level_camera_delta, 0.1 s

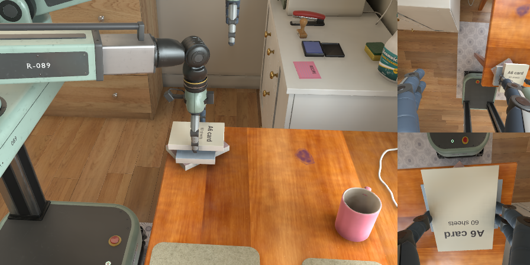R -16 664 850, 0 100 0, 8 0 100, 99, tips 0 -60 146, 12 56 147, -12 56 147. L 88 464 1080, 0 100 0, -8 0 -100, 126, tips 0 75 145, 12 -74 147, -12 -74 147. Camera 1479, -1 62 79, 100 2 0

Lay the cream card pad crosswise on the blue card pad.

R500511500500500500485t500523500i500482500m500482500 L500500500
